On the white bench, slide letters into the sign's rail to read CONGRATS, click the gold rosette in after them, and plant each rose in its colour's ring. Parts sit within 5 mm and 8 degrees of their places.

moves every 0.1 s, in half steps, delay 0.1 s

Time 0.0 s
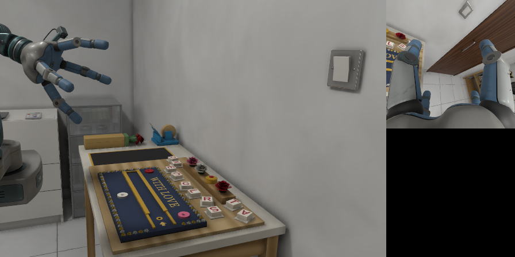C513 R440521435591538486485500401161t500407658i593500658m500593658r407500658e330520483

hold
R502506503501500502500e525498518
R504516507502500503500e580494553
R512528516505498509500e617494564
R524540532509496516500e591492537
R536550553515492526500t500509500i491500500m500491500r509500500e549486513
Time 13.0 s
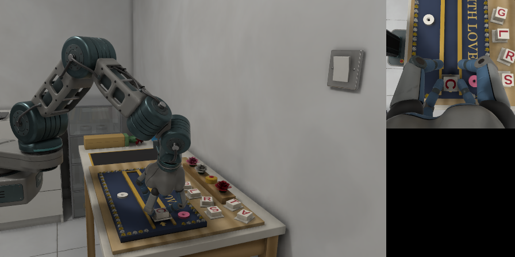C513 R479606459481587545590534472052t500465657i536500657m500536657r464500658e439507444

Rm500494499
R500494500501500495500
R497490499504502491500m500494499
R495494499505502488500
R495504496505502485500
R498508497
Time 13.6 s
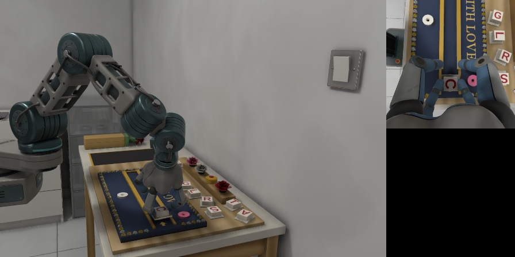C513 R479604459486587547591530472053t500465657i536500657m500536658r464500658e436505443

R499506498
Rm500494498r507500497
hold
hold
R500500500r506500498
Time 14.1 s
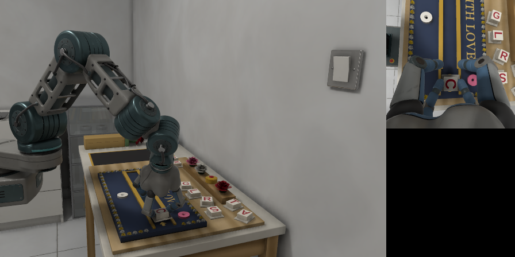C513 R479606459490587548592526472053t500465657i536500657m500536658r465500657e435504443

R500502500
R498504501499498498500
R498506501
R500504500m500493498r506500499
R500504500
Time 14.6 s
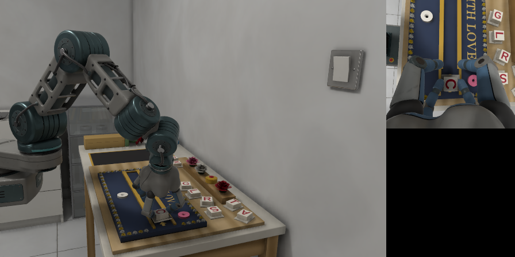C513 R478607459490587548593526473053t500465657i536500657m500536658r465500657e435504443

R497504499r506500499
R497506499499500503500
R500506500498500508500m500493497
R504506502495500512500
R505506501494500513500
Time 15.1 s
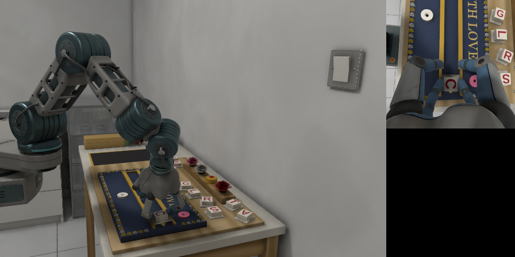C513 R478608458488587547592528473053t500465657i536500657m500536658r465500658e436505443

R505504501494500510500m500493498
hold
R501502502r505500498
hold
hold
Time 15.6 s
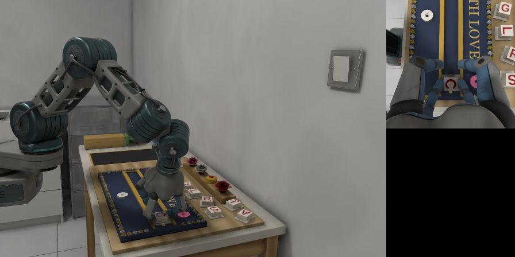C513 R479609459482588544590533471052t500465657i536500657m500536657r465500657e439508444

R500494500r505500499
R500488500m500493499
R500484500
R500486500
R500492500501500502500
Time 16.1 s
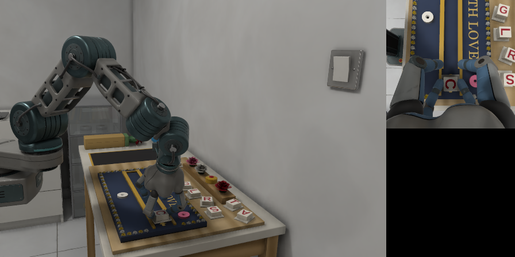C513 R479607459482588544590533471052t500465657i536500657m500535657r464500658e439507444

R500496500
Rr507500498
hold
hold
R498494501501502495500m500494498
R497490499504502491500
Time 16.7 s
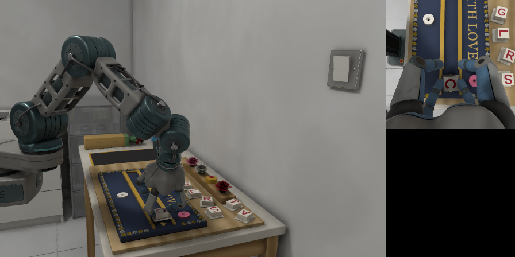C513 R479606459481588545590534472052t500465657i536500657m500535658r464500658e439507444

R496492498506502487500r508500498
R496502498506502487500
R497506499504502491500
R498506501m500494498
R500504500
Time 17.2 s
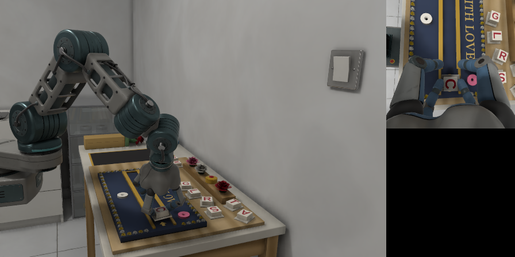C513 R479605459491587548592526471052t500465657i536500657m500535658r464500658e435504443

Rm500494498
hold
hold
R500504500498498501500
R499508498
R500508500500498500500
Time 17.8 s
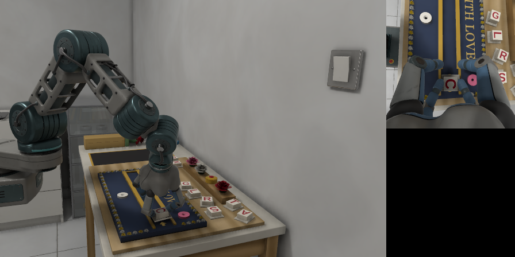C513 R479606459490587548592526471052t500465657i536500657m500536658r464500658e435504443

R499506498
R499504498
R497504499498500501500
R500504500496500505500
R504506502494500510500
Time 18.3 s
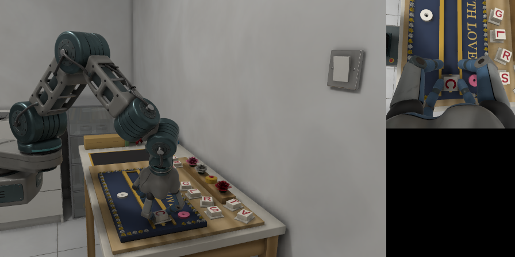C513 R478608458490587548592526472052t500465657i536500657m500536658r464500657e436505443

R504506502494500513500
R504506502495500512500
R504504502498500508500
R501502502
hold
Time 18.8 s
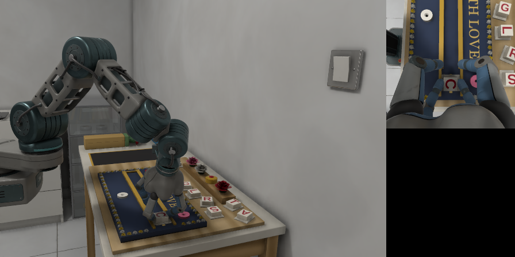C513 R479609459482588544590533471052t500465657i536500657m500536657r465500657e439508444

hold
Rr506500498
hold
R497500506503498501500
R494500513505498501500
R490500522504498502500
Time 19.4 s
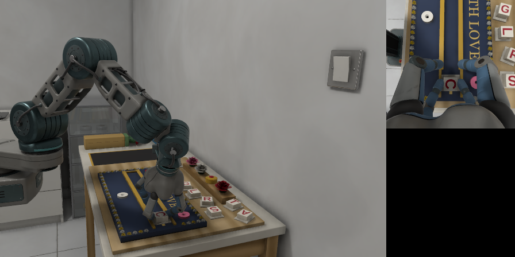C513 R479609460481587545590534472052t500465657i536500657m500536657r464500657e439508444

R488500528
R489502525
R491500517t500496500i504500500m500498498r502500498
R494500510m500498499r501500499
R497498506t500495500i505500500m500501499r499500499
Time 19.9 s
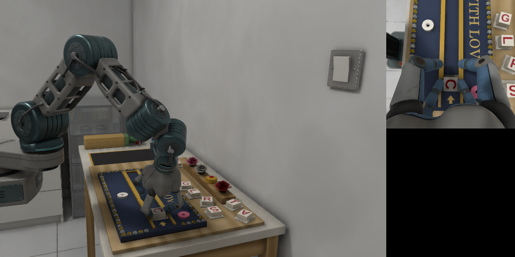C513 R476609465480587546590535473056t500462657i537500657m500537657r464500657e439506447

R498496504r498500499
R499496503m500502500r498500500
Rr498500500
Rm500502500r497500501
Rm500502501
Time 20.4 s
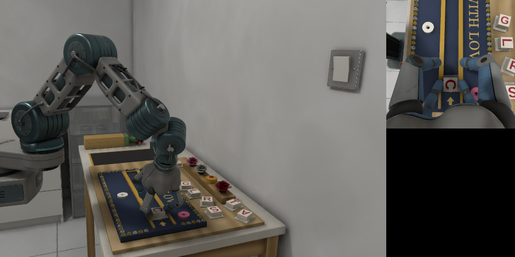C513 R476608466480587546590535473061t500459657i541500657m500539657r461500656e439506448

Rm500502501
R500496500
R500484500m500501500
R500472507502500499500t500498500i502500500m500503500r497500500
R501468537503500494500
R502472571505500488500m500502500
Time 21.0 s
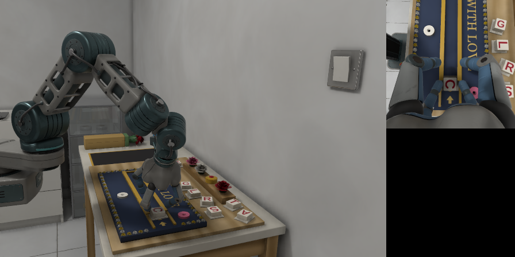C513 R476604467481586547590535473066t500458657i542500657m500542658r458500657e437504448

R504480605505498481500
R504488625506498475500
R505492634506498475500
R506496636504498475500
R508498635501498474500
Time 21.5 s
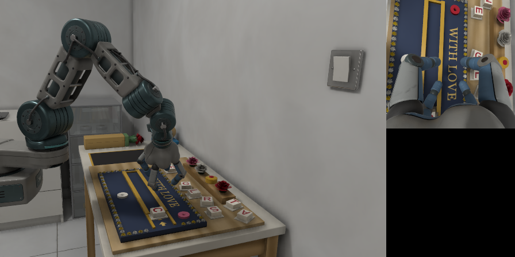C513 R478600497497586550595518476068t500457657i543500657m500544658r456500657e431496464

R506498636499498475500
R505498634497498476500
R505498634495498475500
R507498633493498476500
R505498634491498477500
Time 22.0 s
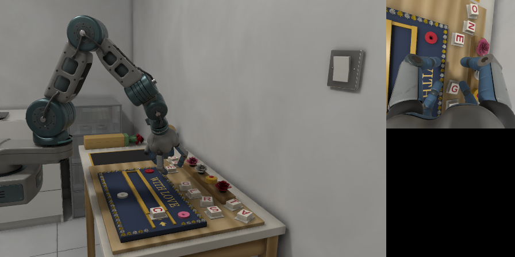C513 R480600533515586548597496478068t500457657i543500657m500544658r456500657e425492487

R507498633490498478500
R507498633490498478500
R504500632489500481500
R504502632487500482500
R505502634488498484500
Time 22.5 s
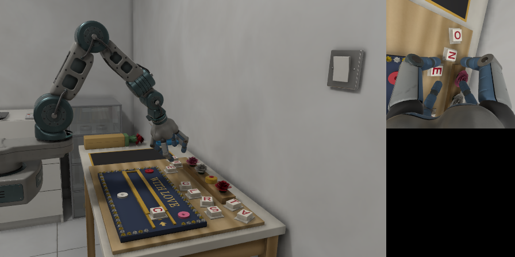C513 R482600569530587540595476481068t500457657i543500657m500544658r456500657e419493512

R505504630487498487500
R503508612488500488500
R501512592492500491500
R502518562
R502522536
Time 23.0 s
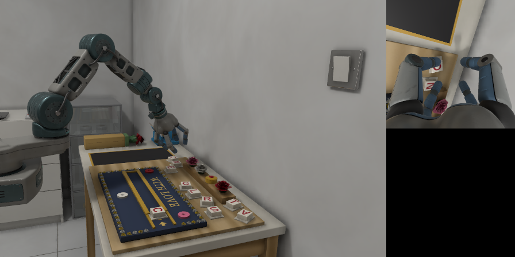C513 R482602598538587533593465485068t500457657i543500657m500544658r456500657e416501536

R504518514
R500510504
hold
hold
R501500497
R509504488499502498500
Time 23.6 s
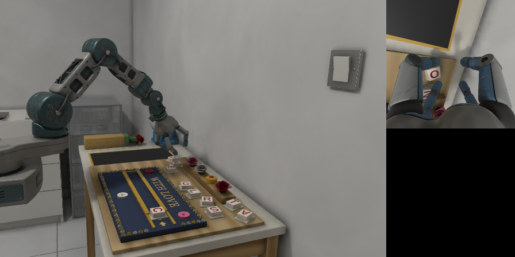C513 R483605601538586533592465485068t500457657i543500657m500544658r456500657e417504540

R516506479499504498500
R511512484
R505516492
R500522500
R500524500
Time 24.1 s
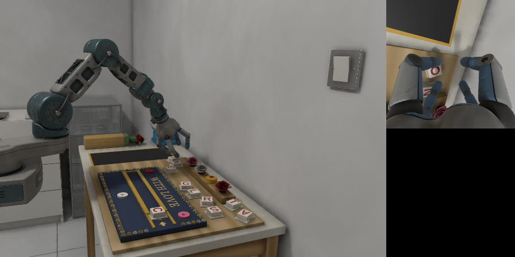C513 R485607598539586532592464483068t500457657i543500657m500544658r456500657e419505540

R500522500
R500516500t500505500i495500500m500495500r505500500
R499508498
R496504498t500505500i495500500m500495500
R495502496t500504500i496500500m500495500r504500500
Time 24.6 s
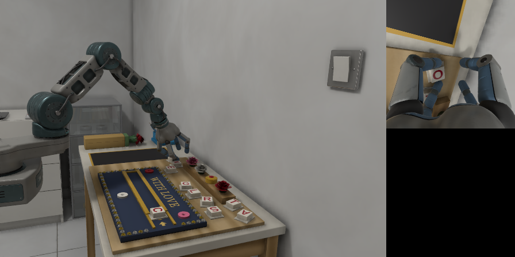C513 R485612598539586532592464483061t500460657i540500657m500540658r460500657e420507541

R495502496t500503499i495500499m500495499r505500499
Rt500511496i483500494m500483494r517500494
Rt500517493i474500489m500474489r526500489
Rt500515495i480500492m500480492r523500491
R500500500t500511497i494500498m500494498r518500494
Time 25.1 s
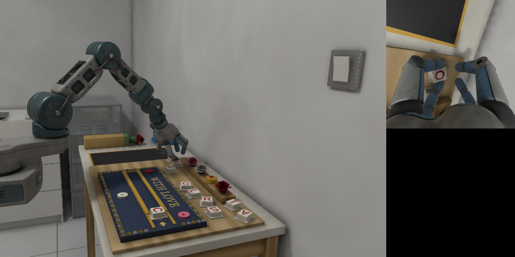C513 R484613597539586532592464483038t500466656i523500652m500523653r465500656e420507541

R500498500t500505499i509500504m500509504r511500497
R500486500t500503499i514500506m500514506r507500498
R501472495500502500500t500502500i513500505m500513505r505500499
R501458474500510500500t500501500i510500503m500510503r503500499
R502452448501522502500t500501500i506500502
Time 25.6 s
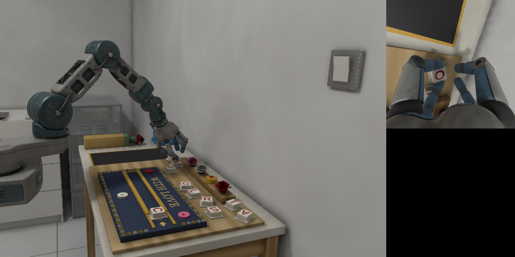C513 R484610597540586532592464483043t500465657i526500654m500526654r464500657e419505540

R502458417501536502500t500502499i503500501m500503501
R504470393501544502500t500505498i497500499m500497499r508500498
R505480379501548502500t500507498i494500498m500494498r510500497
R506486376503550501500t500508498i492500497m500492497r512500496
R503492375503550501500
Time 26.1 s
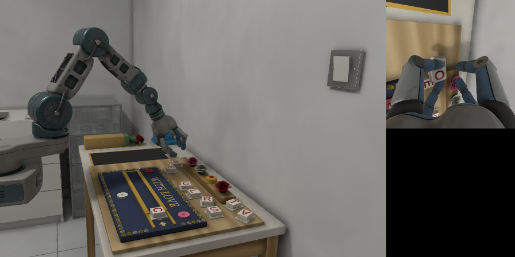C513 R485600574547586519582466454045t500465656i529500655m500529655r464500657e412495530

R503494375501550502500t500506499i498500500m500499500r511500497
R503494375500550500500t500504499i503500501m500503501r508500498
R503496375502550499500t500502499i505500502m500505502r506500498
R501496376502548499500t500501499i507500502m500507502r504500499
R501496376500548500500t500501500i506500502m500506502r502500499
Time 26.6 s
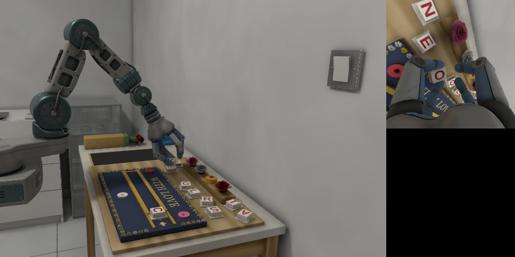C513 R486598540551586499553468422043t500465657i526500654m500527654r464500657e408491520

R501498376500546500500t500503500i502500501m500502501r504500499
R500498374502546499500t500506499i496500499m500496499r509499498
R499498373502546499500t500508497i493500497m500493497r512499496
R500498374502546499500t500506498i496500498m500495498r510499497e515498459
R500500374502544499500i499500500m500499500r509499498
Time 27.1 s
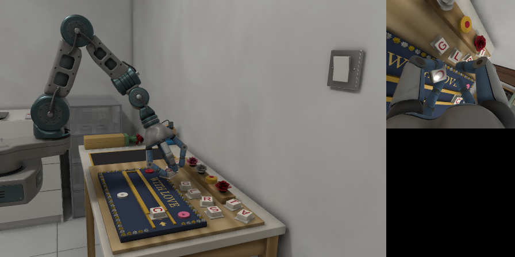C513 R486598506547586479515469406044t500465657i527500655m500528654r464500657e408489511

R501500372502542499500t500504499i502500501m500502501r507499498
R499500373500542500500i503500502m500503502r506499499
R499500375499540498500t500503500i503500502m500504502r505499499
R499504373501538497500t500502500i504500502r505499499
R499508373501536497500i504500501m500504501r504499499
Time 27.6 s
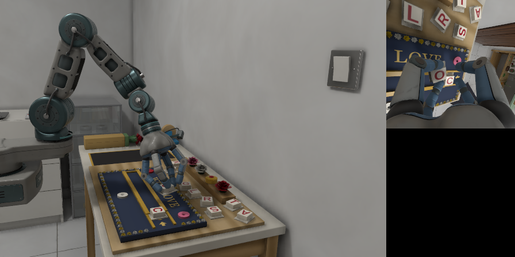C513 R485598472536586464477470407045t500465657i528500655m500529655r463500657e414489499

R499514389500528500500t500502500r503499499
R499520412500518500500t500501500i503500501m500503501
R500526444499508498500r502499500
R499528470m500502501r502499500
R499522491500500500500i501500500
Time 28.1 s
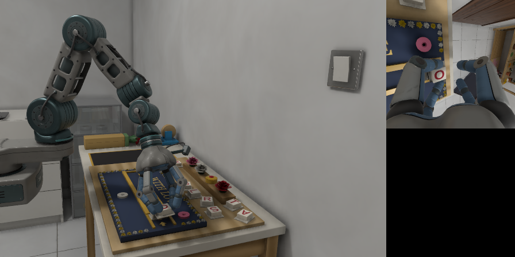C513 R485602445528586457457471414050t500464658i533500657m500533657r463500657e423492487

R500512500i501500500
R500504500m500501500
Ri501500500r502500499
R500500500
hold
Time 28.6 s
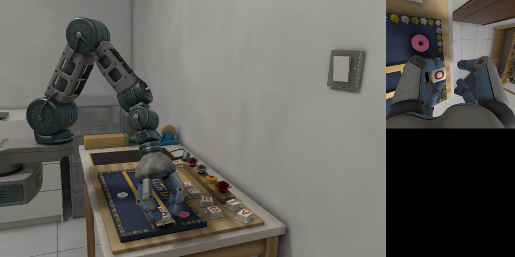C513 R485606444528586457457471414051t500464658i534500657m500534657r462500658e425493486

hold
R501504502
R501506502500502500500
R501506502
R498506501
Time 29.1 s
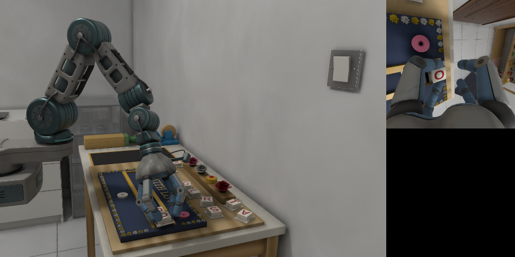C513 R485606444528586457456471415052t500464658i534500657m500534657r462500657e426494486

R497506499
R496506498
R499506498499500505500
R504506502495500512500
R506506503495500515500
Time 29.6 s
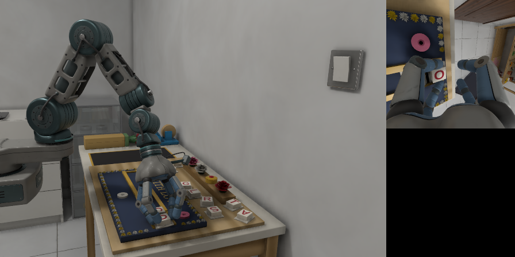C513 R485608444526586456457470415052t500464658i534500657m500534657r463500657e428494486

R505504504495500512500
R504502502
R501502502
hold
hold
R494502510
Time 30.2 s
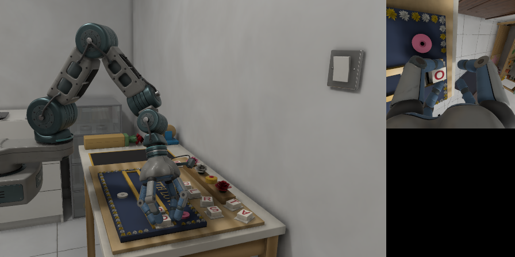C513 R485609445520587454459465416051t500464658i534500657m500534657r463500657e431497488

R490502522
R483502538
R481502546
R482502541
R487500529t500501500r501500500
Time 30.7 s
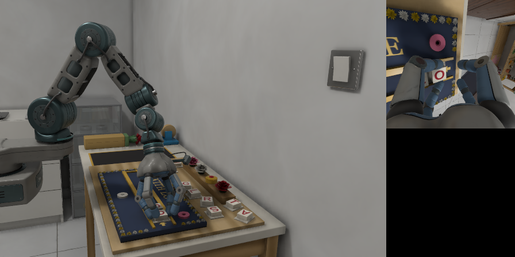C513 R482609453520587454459465416051t500464658i535500657m500534657r463500657e429496492

Rt500501500
R499500503t500499500i501500500m500501500r499500500
R502498496t500497500i504500500m500504500r497500500
R502496496t500495500i506500500m500506500r495500500
R501496497t500492500i507500500m500507500r492500500
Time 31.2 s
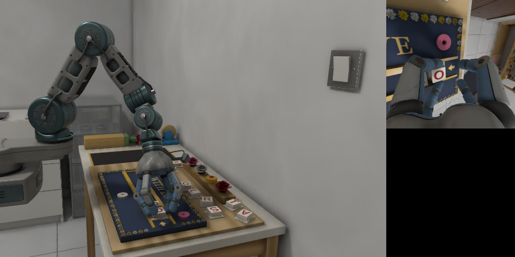C513 R481608455520587454459465416056t500462658i537500657m500537657r461500657e428495495

Rt500492500m500506500
Ri503500500r495500500
Ri502500500r496500500
R500500500t500497500
R501488502
R501474506t500499500r501500501
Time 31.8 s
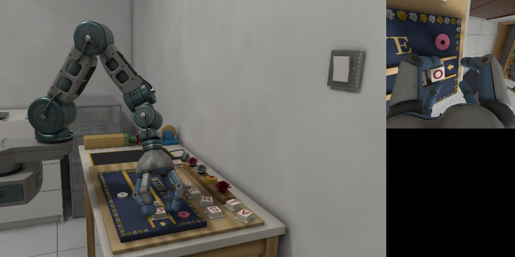C513 R481608455520587454459465416070t500455657i543500657m500544657r454500657e427495494

R504468535503498494500t500505499i494500499m500494499r506500499
R507472568509496488500t500511498i486500497m500486497r515500497
R510480603516494484500t500502499i497500499m500496499r504500499
R513488625519494482500t500497501i506500501m500505501r497500501
R514496634520494483500
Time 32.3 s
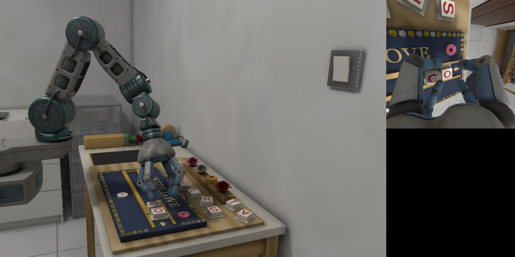C513 R483601468528587460459473413055t500461656i535500656m500535656r463500656e418491499

R515498635521494485500t500498501
R513500636524496486500
R513500636524496490500
R510500636524494493500m500501500
R510500636525494495500
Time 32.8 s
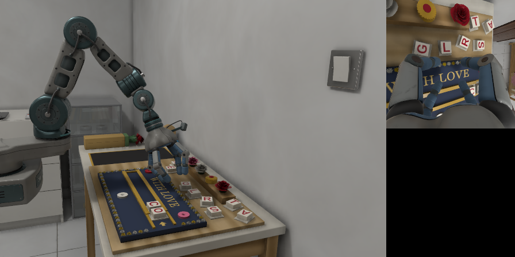C513 R487600505541589480461497408068t500456657i543500657m500543657r457500657e412490511

R509500637524496497500
R509500637523496500500
R508502635522496501500
R508502635521496504500
R506504636519496505500
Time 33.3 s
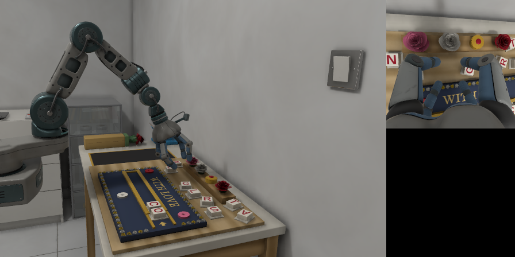C513 R489601542543590500464517408068t500456657i543500657m500543657r457500657e412493522

R507506633517496506500
R505508618515496505500
R504510597511496503500
R502516566
R502520538503500501500
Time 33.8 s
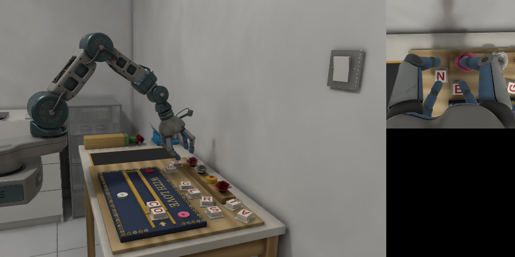C513 R491603575538592514466527410068t500456657i543500657m500543657r457500657e417501534

R502516515
R502510503
R500504500
R500502500
hold
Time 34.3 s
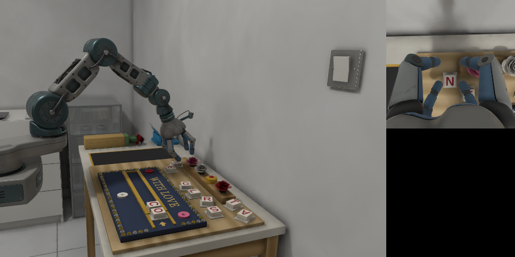C513 R491606580538592514465528411068t500456657i543500657m500543657r457500657e418504538

hold
R500508500502500499500
R501518502
R500526500
R500526500
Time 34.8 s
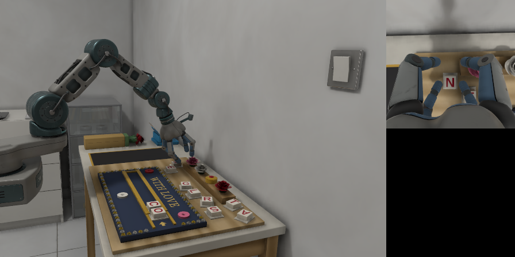C513 R491609581538591515466529411068t500456657i543500657m500543657r457500657e419505538

R498522501
R498514501t500505500i495500500m500495500r505500500
R497508499
R495506496t500505500r505500500
R494504497t500505500i495500500m500496500r505500500
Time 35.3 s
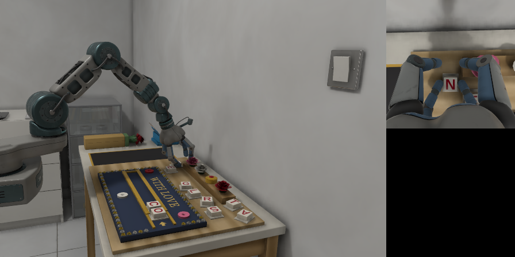C513 R491613581538591515466529411060t500461657i540500657m500539657r461500657e421507540

R495502499t500505500m500496500r504500500
Rt500503499i496500499m500496499r504500499
Rt500509497i486500495m500485495r514500495
Rt500514495i477500491m500476491r524500491
Rt500512495i481500492m500477491r523500491
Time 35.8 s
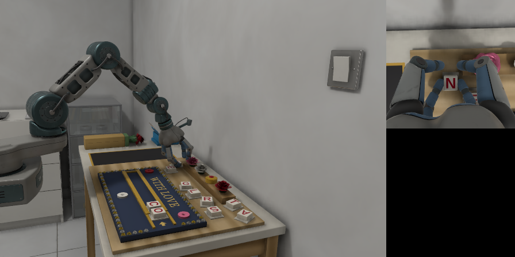C513 R490614580538591515466529411047t500470655i529500655m500536657r465500657e420507540

R500498500t500493503i510500504m500499500r501500500
R500486500t500488505m500498501r501500501
R498468497
R500446484
R499434463m500497500
